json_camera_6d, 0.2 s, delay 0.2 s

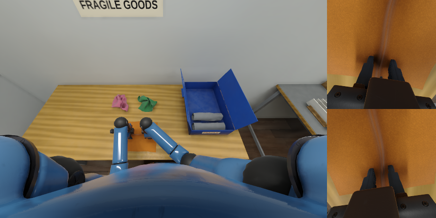R -104 204 836, 0 53 85, 0 -85 53, 29. L -252 202 838, 0 53 85, 0 85 -53, 34. Base. Head 0 58. Camera 830, 0 -53 -85
{"right": {"position": [-0.104, 0.204, 0.836], "rotation": [-1.000, -0.002, -0.004, 0.000, -0.848, 0.530], "gripper": 0.029}, "left": {"position": [-0.252, 0.202, 0.838], "rotation": [1.000, -0.001, 0.004, 0.002, 0.848, -0.529], "gripper": 0.034}, "base": [0.000, 0.000, 0.000], "head": [-0.001, 1.011]}

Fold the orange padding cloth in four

{"right": {"position": [-0.103, 0.206, 0.840], "rotation": [-1.000, 0.000, 0.000, 0.000, -0.848, 0.530], "gripper": 0.028}, "left": {"position": [-0.253, 0.204, 0.841], "rotation": [1.000, -0.001, 0.003, 0.002, 0.848, -0.529], "gripper": 0.030}, "base": [0.000, 0.000, 0.000], "head": [-0.001, 1.011]}
